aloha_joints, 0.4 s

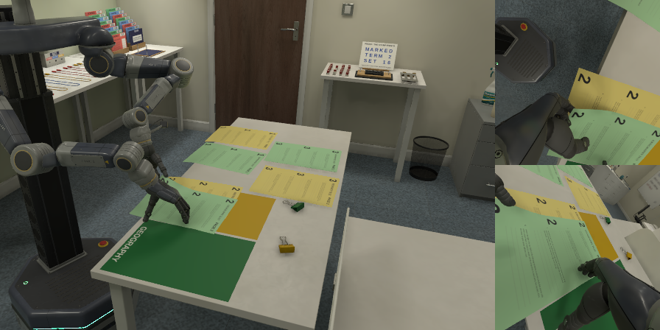R joints -15 53 -24 43 31 -66 -32, 602 75 781, 0 -14 -99, 51 85 -13, 96, tips 15 -12 123, 21 106 124, 4 106 126, -12 107 122, -28 104 102. L joints 57 76 -124 119 31 -60 -102, 439 196 806, 90 -9 -44, 43 -5 90, 25, tips 15 -19 125, 15 -74 126, 6 -44 75, -10 -40 66, -21 -39 60. Torso joints 537. Base. Camera 1457 -535 1490, -58 68 -45, 75 66 3
[1.003, 1.335, -2.161, 2.071, 0.546, -1.050, -1.784, 0.26, 0.015, -0.019, 0.125, 0.015, -0.074, 0.126, 0.006, -0.044, 0.075, -0.010, -0.040, 0.066, -0.021, -0.039, 0.060, -0.258, 0.929, -0.415, 0.758, 0.536, -1.155, -0.560, 1.00, 0.015, -0.012, 0.123, 0.021, 0.106, 0.124, 0.004, 0.106, 0.126, -0.012, 0.107, 0.122, -0.028, 0.104, 0.102, 0.537, 0.000, 0.000, 0.000]

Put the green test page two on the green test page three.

[1.024, 1.347, -2.168, 2.076, 0.549, -1.035, -1.793, 0.26, 0.015, -0.019, 0.125, 0.015, -0.074, 0.126, 0.006, -0.044, 0.074, -0.010, -0.040, 0.066, -0.021, -0.039, 0.060, -0.261, 0.934, -0.416, 0.744, 0.536, -1.157, -0.562, 1.00, 0.015, -0.012, 0.123, 0.021, 0.106, 0.125, 0.004, 0.109, 0.125, -0.012, 0.107, 0.122, -0.028, 0.104, 0.102, 0.537, 0.000, 0.000, 0.000]
